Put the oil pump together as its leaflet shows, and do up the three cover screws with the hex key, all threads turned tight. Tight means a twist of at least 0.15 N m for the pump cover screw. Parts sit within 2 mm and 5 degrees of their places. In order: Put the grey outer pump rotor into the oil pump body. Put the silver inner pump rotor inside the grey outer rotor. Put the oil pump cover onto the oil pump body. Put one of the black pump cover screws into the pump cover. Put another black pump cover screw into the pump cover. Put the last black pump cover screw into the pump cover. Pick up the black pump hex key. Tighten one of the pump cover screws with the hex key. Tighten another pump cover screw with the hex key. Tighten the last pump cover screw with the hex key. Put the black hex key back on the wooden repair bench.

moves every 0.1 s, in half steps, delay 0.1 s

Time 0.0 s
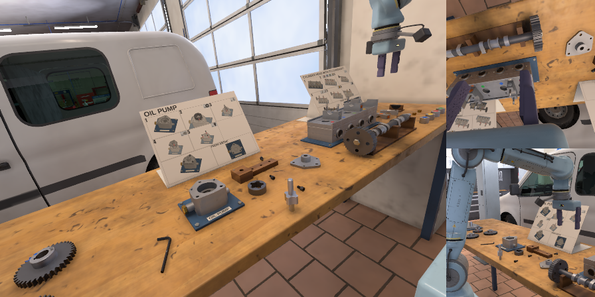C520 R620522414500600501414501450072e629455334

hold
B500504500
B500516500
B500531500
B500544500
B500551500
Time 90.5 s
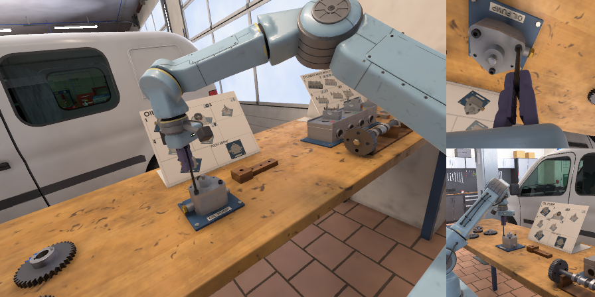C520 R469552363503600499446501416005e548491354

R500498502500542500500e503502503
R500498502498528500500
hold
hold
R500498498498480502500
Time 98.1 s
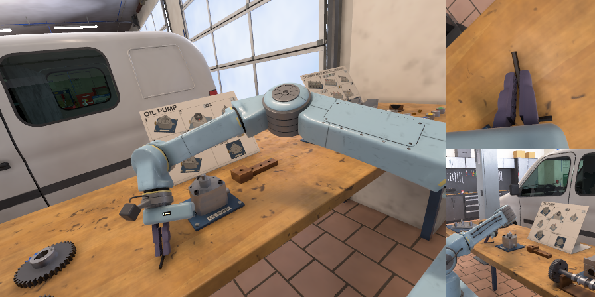C520 R453584330502583444400499495005e531525363

hold
hold
R500502500
hold
R500502500
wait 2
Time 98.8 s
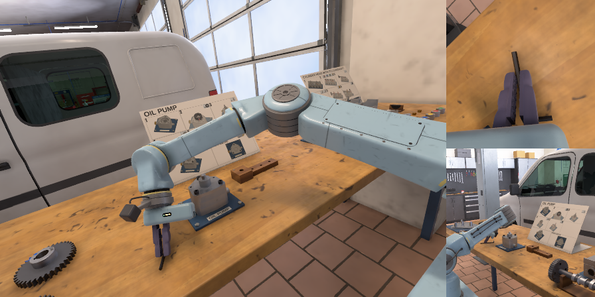C520 R453584330502583444400499495005e531526363

hold
R502508500
R502516498
hold
R500504500502500498500
hold
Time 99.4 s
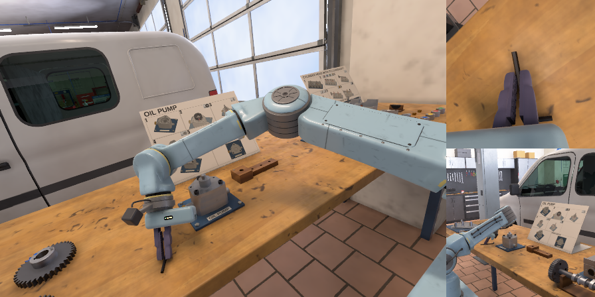C520 R453586329502583444400500495005e531527364

hold
R500502500500500500512
hold
hold
hold
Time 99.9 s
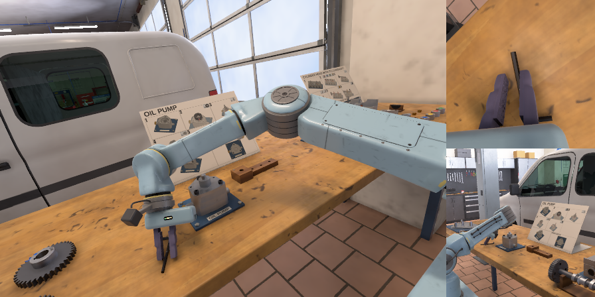C520 R453586329503583445400500495018e531527363

R500498500
R498490500
R498474500500500500518
R507446497
R518420494e522454501
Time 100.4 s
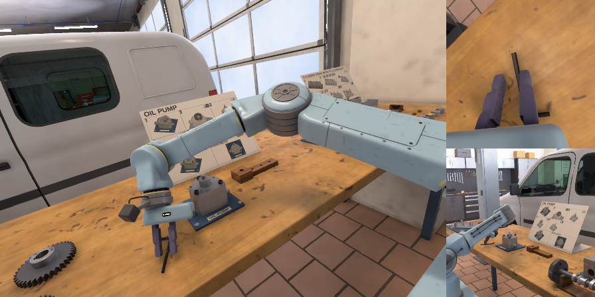C520 R453581329503583445400500495030e532523363

R526402491
R528402492
R524410491
R520432492
R511462496
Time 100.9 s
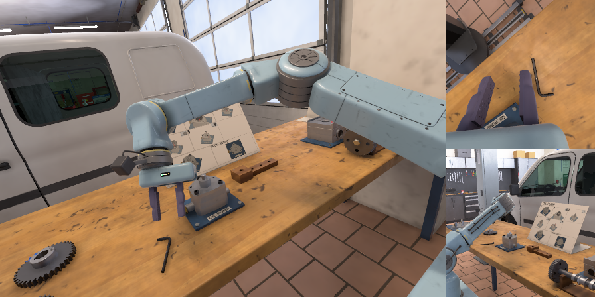C520 R460557327502583445400500496036e540507361

hold
hold
R500500500
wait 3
R500500502
hold
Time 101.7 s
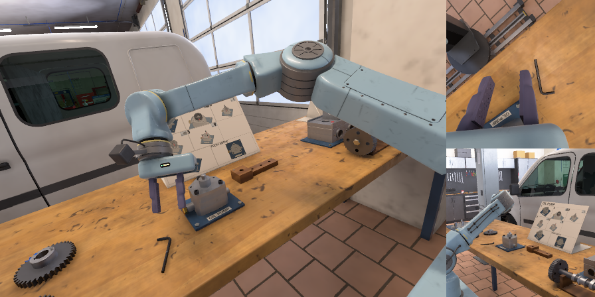C520 R460555327502583445400500495036e540507361

hold
hold
hold
hold
hold
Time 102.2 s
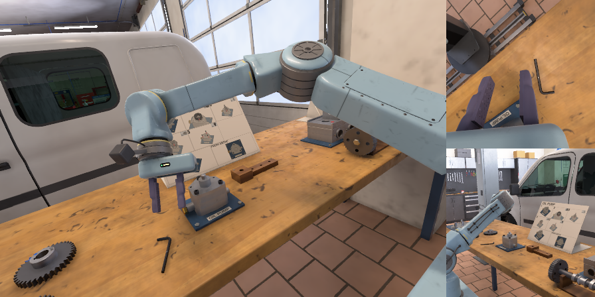C520 R460555327502583445400500495036e540507361

hold
hold
hold
hold
hold
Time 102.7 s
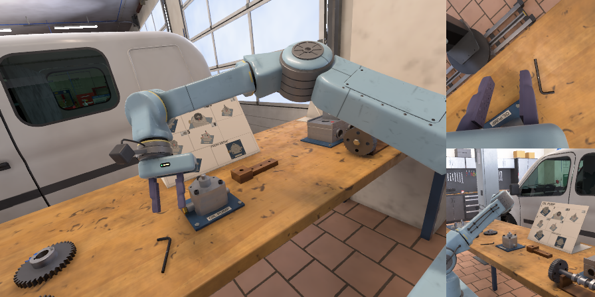C520 R460555327502583445400500495036e540507361

done
